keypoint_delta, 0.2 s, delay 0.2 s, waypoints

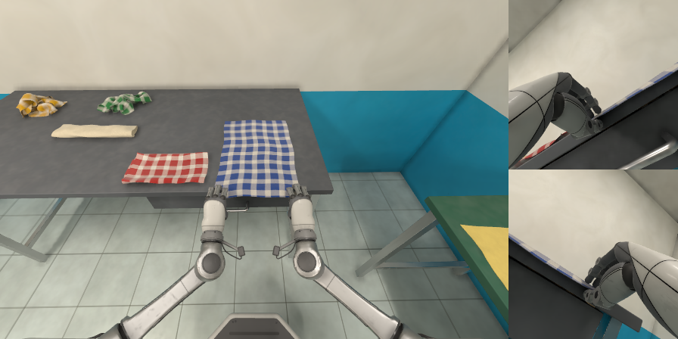R 129 586 411, -2 47 88, -1 -88 47, 11, tips 16 36 134, 25 63 135, 6 64 135, -12 63 132. L -109 586 407, -2 47 88, 0 88 -47, 10, tips 16 -37 134, 25 -63 135, 6 -63 136, -11 -63 131. Base. Head 0 48. Camera 1387, 0 74 67, 100 0 0

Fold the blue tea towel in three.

R500495500500493504500513494t501505501i499491500m500491500r500491500 L500495500500493503500512494t501494500i500508500m500510499r500508500 B500500500 E499500
